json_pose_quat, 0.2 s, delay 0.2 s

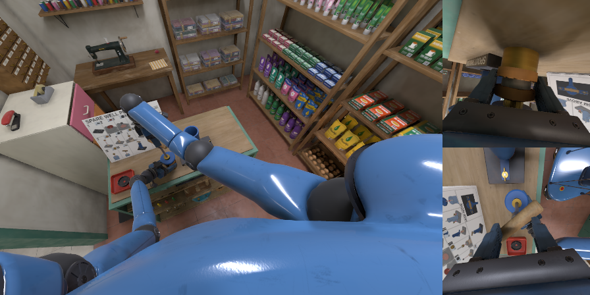R 577 195 309, 0 0 -100, -95 -32 0, 56. L 574 196 63, 61 -62 -50, 71 70 0, 67. Base. Camera 97 -17 901, 51 -13 -85, -24 -97 0
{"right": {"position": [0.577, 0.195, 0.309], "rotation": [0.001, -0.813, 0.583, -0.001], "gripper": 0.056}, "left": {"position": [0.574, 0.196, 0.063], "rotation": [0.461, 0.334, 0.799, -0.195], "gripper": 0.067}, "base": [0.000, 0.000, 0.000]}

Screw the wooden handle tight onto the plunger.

{"right": {"position": [0.577, 0.195, 0.308], "rotation": [0.000, -0.979, 0.202, 0.000]}, "left": {"rotation": [0.460, 0.334, 0.800, -0.194], "gripper": 0.058}}
